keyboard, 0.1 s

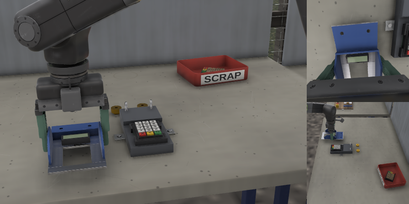R -148 347 664, 0 100 0, 98 0 20, 96. Base. Camera 390, -1 38 93, 100 1 0

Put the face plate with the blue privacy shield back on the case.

> d15 r10 w11 x10
